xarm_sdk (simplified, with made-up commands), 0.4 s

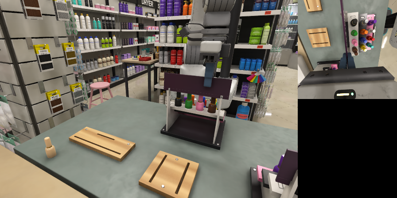R 458 173 222, 0 0 -100, -100 -7 0, 3. Base. Camera 964 278 366, -78 -50 -38, -53 85 -1
arm.set_servo_cartesian([458.2, 173.3, 221.9, -180.0, 0.0, -85.9])
arm.set_gripper_position(26)
base.move(0.0, 0.0, 0.0)

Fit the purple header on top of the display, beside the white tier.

arm.set_servo_cartesian([458.4, 173.3, 211.5, -180.0, -0.1, -85.9])
arm.set_gripper_position(0)
base.move(-0.1, 0.0, 0.0)
